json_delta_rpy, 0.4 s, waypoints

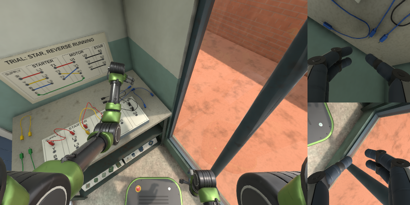R 195 -221 695, 43 -6 -90, 89 -16 43, 24, tips 0 -21 145, 12 20 147, -12 20 146. L 774 180 924, 39 -37 -84, 41 89 -20, 24, tips 0 21 145, 12 -20 147, -12 -20 147. Base. Head 0 53. Camera 107 0 1551, 60 0 -80, 0 -100 0

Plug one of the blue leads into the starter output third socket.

{"right": {"position": {"x": 0.1, "y": -0.5, "z": -0.2}, "rotation": {"roll": 0.0, "pitch": -0.1, "yaw": 0.0}, "thumb": {"thumb_x": 0.0, "thumb_y": -0.2, "thumb_z": 0.1}, "index": {"index_x": 0.0, "index_y": 0.3, "index_z": 0.1}, "middle": {"middle_x": 0.0, "middle_y": 0.5, "middle_z": 0.3}}, "left": {"position": {"x": 21.3, "y": 24.9, "z": -78.9}, "rotation": {"roll": -9.3, "pitch": -5.4, "yaw": 6.4}, "index": {"index_x": 0.0, "index_y": -0.3, "index_z": -0.1}, "middle": {"middle_x": 0.0, "middle_y": 0.1, "middle_z": 0.0}}, "base": {"forward": -0.2, "left": 0.2, "turn_left": 0.0}}
